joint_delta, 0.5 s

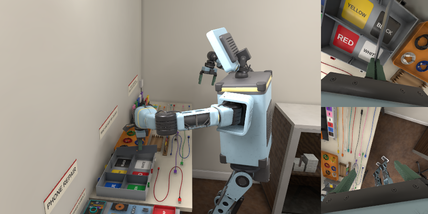R joints 92 84 -55 113 -75 106 -107, 346 -432 341, 9 15 -98, -63 -76 -17, 110. L joints 99 52 -102 94 -92 77 -100, 481 321 113, 0 0 -100, 61 -79 0, 3. Torso joints 509. Base. Camera -210 1465 872, 42 -84 -35, -89 -45 3

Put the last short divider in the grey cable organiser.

R500500500499500500499500 L511563484464516496224497 B500500500
